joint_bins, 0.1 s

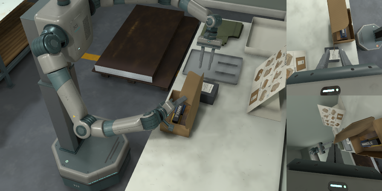R joints 30 22 -13 88 91 -64 57, 720 -106 1066, 38 90 -20, -46 0 -89, 2. L joints 87 30 -93 61 109 -75 -63, 762 190 1052, -1 -37 -93, -100 0 2, 39. Torso joints 835. Base. Camera 981 -1274 2290, -27 65 -71, 94 34 -4

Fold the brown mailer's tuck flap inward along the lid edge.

128 128 128 128 128 128 128 80 128 128 128 128 128 128 128 78 128 128 128 128
